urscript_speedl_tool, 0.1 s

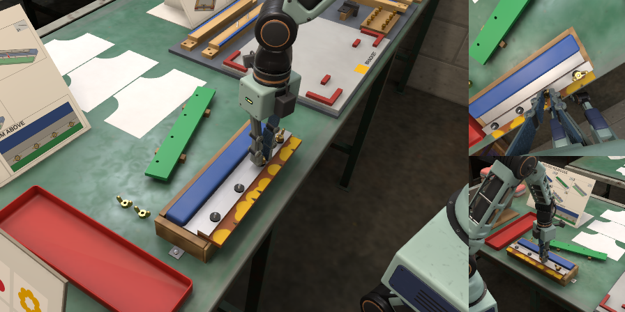R 87 605 625, 1 100 -1, 77 0 64, 14. Base. Camera 1520, 4 70 71, 100 -5 0

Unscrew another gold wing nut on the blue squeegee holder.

speedl(in_tool([0.000, 0.000, 0.000, -0.02, 0.06, -2.21]), a=5)
rq_move(254)
set_base([0.000, 0.000, 0.00])
